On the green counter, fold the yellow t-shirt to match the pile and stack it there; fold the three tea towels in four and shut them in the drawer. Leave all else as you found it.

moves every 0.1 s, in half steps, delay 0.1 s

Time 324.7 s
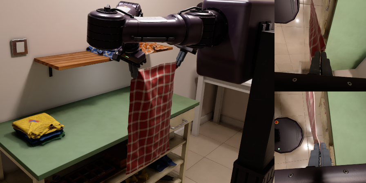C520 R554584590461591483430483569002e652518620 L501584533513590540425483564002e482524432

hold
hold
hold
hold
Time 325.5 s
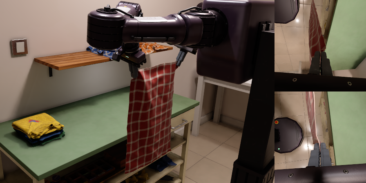C520 R554584590461591483430483569002e652518620 L501584533513590540425483564002e482524432

hold
hold
R498500504503500501500 L497502502499500503500
R494504509507502500500 L490504507500498507500
R487510516509502499500 L483508514500498507500
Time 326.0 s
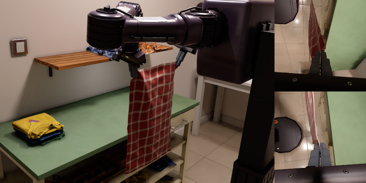C520 R553584591461591484430482569002e652518620 L501584533512591540425482564002e482524432

R478514522507502500500 L477512520498500508500
R469516530507502500500 L470518527498500508500
R465518535507502500500 L464520533500498507500
R462520537507502500500 L459520536500498507500
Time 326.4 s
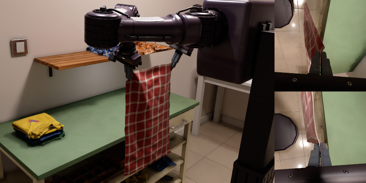C520 R547588596462592490431479569002e646518622 L495588539507592539426478563002e480525438

R459520539508502502500 L456520539500498507500
R457520540510502501500 L454520540498498508500
R456520543510502501500e452496507 L454520540499498510500
R456518543507502500500e451496506 L453518541501498509500
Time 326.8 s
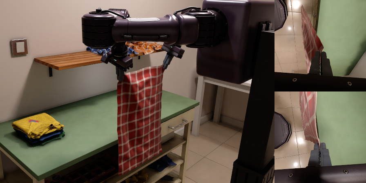C520 R537593605462592496432475568002e637518624 L484593548501592539426475563002e476526447

R456514543507502500500e453500505 L454516540500498507500
R459512539508502502500e456500503 L459512539500500507500
R462508537508502502500 L460508538501500509500
R464504536509502503500 L461504535502498511500e495494539
